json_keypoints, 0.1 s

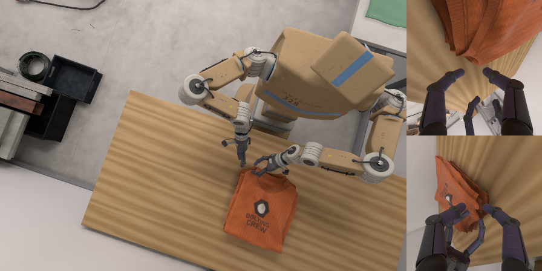R 416 -180 144, 65 30 -70, -63 -30 -72, 31, tips 0 -24 146, 0 24 146. L 426 -97 104, 42 -45 -79, 83 -15 53, 35, tips 0 25 146, 0 -27 146. Base. Camera 460 -356 1216, -10 -3 -99, -31 95 0
{"right": {"points": [338.3, -216.1, 228.0, 432.4, -172.2, 162.5, 399.8, -187.4, 125.7], "thumb": [0.0, -24.0, 146.2], "index": [0.0, 24.0, 146.5]}, "left": {"points": [376.2, -42.9, 198.1, 449.1, -101.4, 118.1, 403.6, -93.2, 89.2], "thumb": [0.0, 24.5, 145.8], "index": [0.0, -26.7, 146.4]}, "base": [0.0, 0.0, 0.000]}

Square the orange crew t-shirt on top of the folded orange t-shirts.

{"right": {"points": [347.5, -200.1, 244.1, 438.4, -157.1, 173.7, 403.4, -171.4, 138.6], "thumb": [0.0, -24.1, 146.2], "index": [0.0, 24.1, 146.4]}, "left": {"points": [368.3, -18.2, 212.5, 442.9, -74.1, 132.6, 400.6, -65.4, 103.9], "thumb": [0.0, 24.6, 145.8], "index": [0.0, -24.2, 146.3]}}
